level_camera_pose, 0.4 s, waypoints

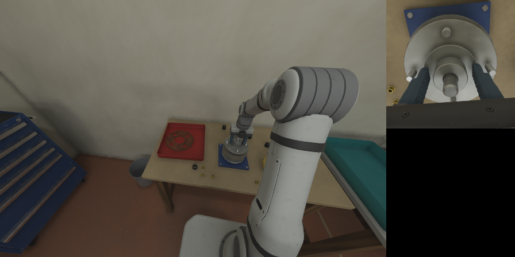R 257 562 505, 0 100 0, 99 0 -15, 60. Base. Head 10 42. Camera 703, 0 67 74, 100 0 0
R564641376500600500599500485060 B500500500 E500500

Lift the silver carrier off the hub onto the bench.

R564641376500600500599500485020 E499500
